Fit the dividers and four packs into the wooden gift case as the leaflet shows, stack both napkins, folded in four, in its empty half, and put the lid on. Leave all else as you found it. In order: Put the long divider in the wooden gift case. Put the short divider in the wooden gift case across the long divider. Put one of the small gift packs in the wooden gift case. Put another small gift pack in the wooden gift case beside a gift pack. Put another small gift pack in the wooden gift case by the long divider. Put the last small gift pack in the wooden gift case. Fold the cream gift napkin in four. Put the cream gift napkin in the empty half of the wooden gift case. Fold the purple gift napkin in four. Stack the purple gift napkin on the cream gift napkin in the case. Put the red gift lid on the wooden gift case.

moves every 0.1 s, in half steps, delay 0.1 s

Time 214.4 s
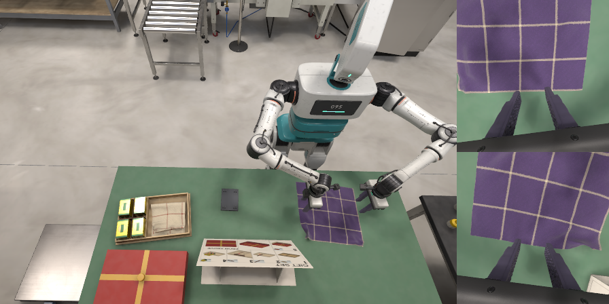C558 R602791354500600500498500400049e535707386 L672791353500600500500500600048e729697394

L500498500500500500500
hold
R498502500 L498502498
R498516500500506500500 L498514488500504500500
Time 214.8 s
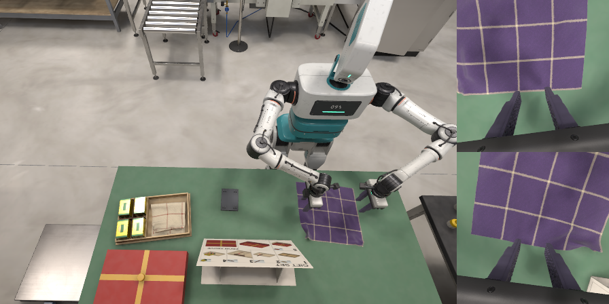C558 R602792355500600500499500400049e535707386 L672791354500600500501500600048e729697395

R498530500500510500500 L496526478500510500500
R498540498500514500500 L495536468500512500500
R498542498500514500500 L495540466500514500500
R500534498500510500500 L497534474500510500500
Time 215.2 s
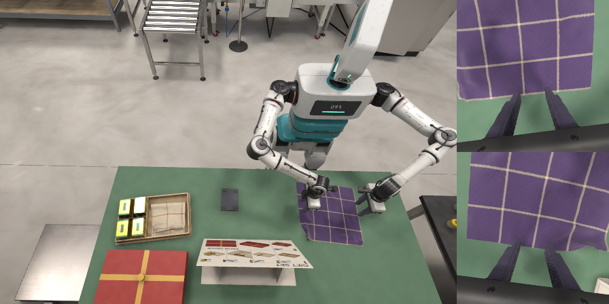C558 R601797355500600501492501400049e536711386 L671796349500600500507500600048e726700392

R500524500500506500500 L496526484500506500500
R500516500 L498520492
R500514500 L500516498
L502510500
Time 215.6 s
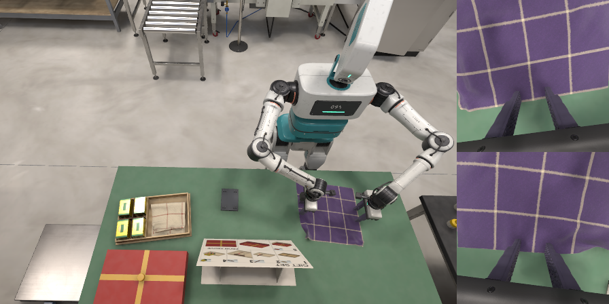C558 R601803354500600501487501401049e537714386 L670802345500600501513499599048e722704390

R500506500500500500503
hold
hold
hold
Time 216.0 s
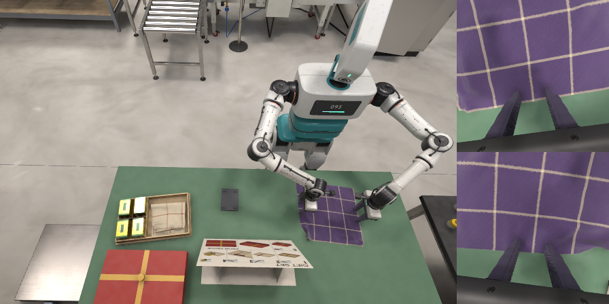C558 R601803354500600500487500401049e537714386 L670803345500600500513500599048e722705390

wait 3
L500504500
R500508500 L500504500500502500500
L500506500
hold
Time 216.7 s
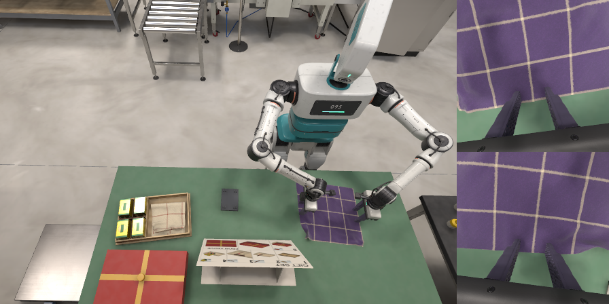C558 R601803354500600500487500401051e537714386 L670803345500600500514500599048e722705390

R500506500500502500490 L500506500500500500493
L500506500500502500500
R502508500502502500490 L500506500500502500490
L502506500500502500490
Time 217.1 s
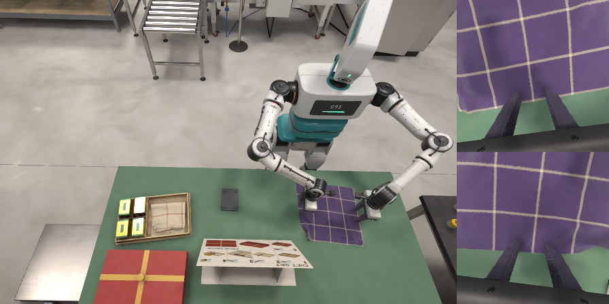C558 R601803354500600500486500401043e537714386 L670803345500600500514500599048e722705390

R500508502500502500490 L502506500500502500490
R500508502500502500490 L502506498500502500490
R500508502502500500490 L502506498500502500490
L500506500500500500490
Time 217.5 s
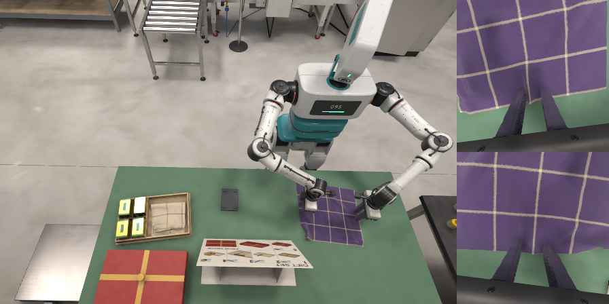C558 R601803354500600500484500401036e537714386 L670803345500600500516500599029e722705390

R500510502500502500490 L500506500500500500490
R500510502500502500490 L500506500500502500490
R500510502502502500490 L500506500500502500490
R500510502502502500490 L500508500500502500490
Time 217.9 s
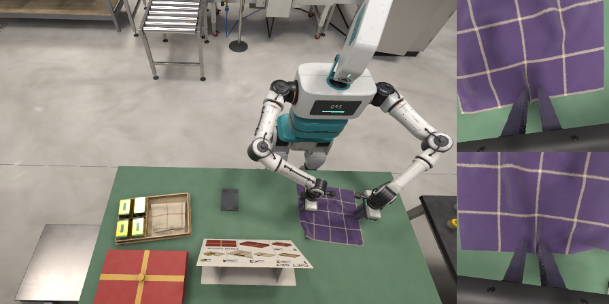C558 R601803354500600500484500401014e537714386 L670803345500600500516500599020e722705390

R500510502500502500493
R498510502500500498493 L500506500
R498512504502500500500 L502506500500500500495
L502506500500500500495
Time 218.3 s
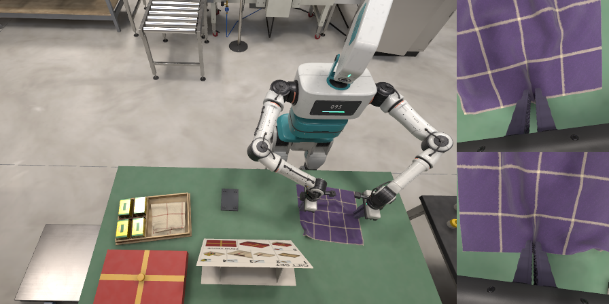C558 R601803354501600500483500402005e537714386 L670803345500600500517500599011e722705390

R498512504502500500500 L502506500500500500495
hold
L500506502502500500500
hold
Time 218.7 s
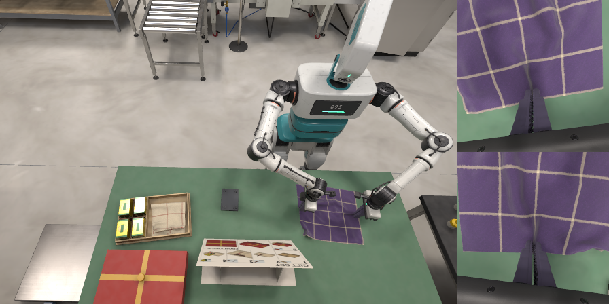C558 R601803354500600500482500402005e537714386 L670803345500600499517501598003e722705390

hold
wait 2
R498490504 L502486502
R498466504 L502462502
R502432500500500500495 L500432500500500500495
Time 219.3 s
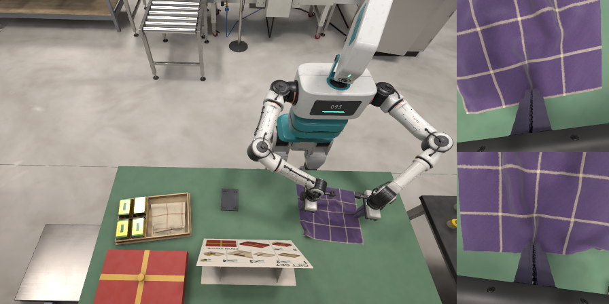C558 R601803354500600501482500402003e537714386 L670802345500600500517500598002e722704390

R500412500 L498414500
R500406498e494450498 L498408500
R500408498e496448498 L502408500
R506408496500500500500e502452498 L506408498500500500500e508480506
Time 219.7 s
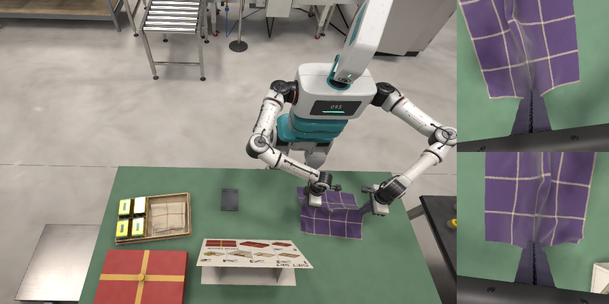C558 R601785354500600500482500402002e534705386 L670785345500600500517500598002e725696392

R514410492498498500500e510458496 L512410494498498500500e512458514
R526414479496496502500e526458491 L526414487496496500500e516448520
R539426469492494502500e544462487 L540422481494494500500e522460524
R555440459490492502500e558466485 L559440473490490502500
